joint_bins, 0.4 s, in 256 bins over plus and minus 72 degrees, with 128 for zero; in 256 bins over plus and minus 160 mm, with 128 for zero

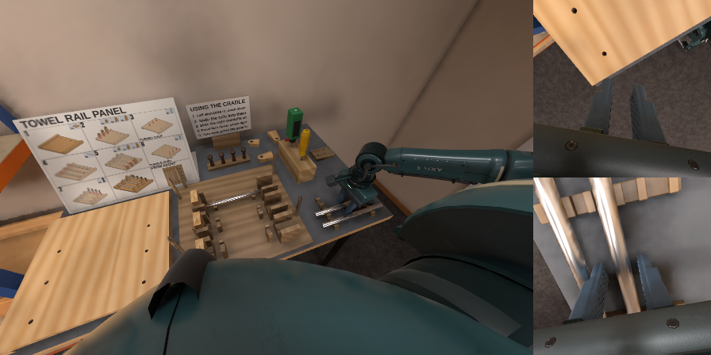R joints 42 83 -68 117 -107 70 -55, 330 -387 20, -1 0 -100, 100 1 -1, 33. L joints 84 100 -85 128 -90 89 -18, 288 418 166, -1 1 -100, -71 -70 0, 20. Torso joints 362. Base. Head -20 48. Camera 104 -27 528, 63 -23 -74, -34 -94 0

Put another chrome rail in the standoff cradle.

128 128 128 128 128 128 128 0 128 128 128 128 128 128 128 45 128 128 128 128 128 128
